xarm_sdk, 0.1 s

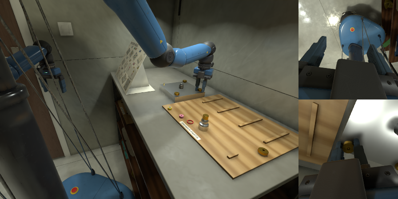R 544 -511 48, 0 0 -100, 25 97 0, 25. L 243 260 46, 0 0 -100, 25 -97 0, 94. Base. Camera -293 -485 377, 84 29 -46, 33 -94 1
right.set_servo_cartesian([543.6, -511.2, 47.6, -179.9, -0.1, 165.7])
right.set_gripper_position(229)
left.set_servo_cartesian([242.8, 260.0, 45.7, -179.8, 0.2, 14.3])
left.set_gripper_position(850)
base.move(0.0, 0.0, 0.0)

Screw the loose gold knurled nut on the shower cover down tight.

right.set_servo_cartesian([543.8, -511.4, 49.4, -179.9, -0.1, 160.2])
right.set_gripper_position(364)
left.set_servo_cartesian([242.5, 260.3, 45.7, -179.9, 0.1, 14.3])
base.move(0.2, -0.1, 0.0)
